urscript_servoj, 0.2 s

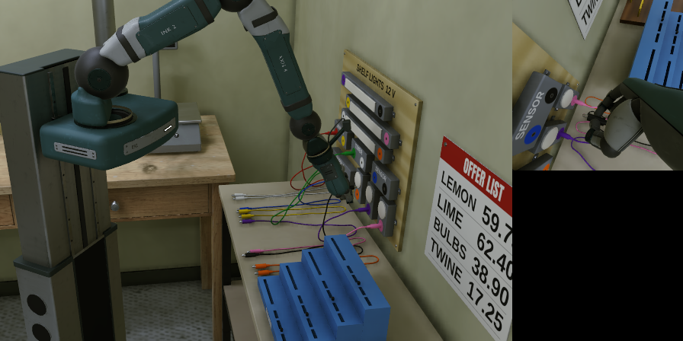R joints -32 52 105 -5 108, 548 340 198, 15 77 -62, 47 -61 -64, 0, tips 18 35 107, 19 55 109, 7 45 62. Torso joints 901. Base. Camera 879 -1002 854, -37 83 -41, 91 41 2
servoj([-0.5612, 0.9013, 1.8392, -0.0925, 1.8771])
rq_move(254)
set_thumb([0.018, 0.035, 0.107])
set_index([0.019, 0.055, 0.109])
set_middle([0.007, 0.045, 0.062])
set_torso([0.901])
set_base([0.000, 0.000, 0.0000])

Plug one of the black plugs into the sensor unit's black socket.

servoj([-0.5518, 0.9555, 1.6892, 0.0258, 1.9039])
rq_move(255)
set_thumb([0.020, 0.058, 0.091])
set_index([0.024, 0.032, 0.090])
set_base([0.000, 0.000, -0.0001])
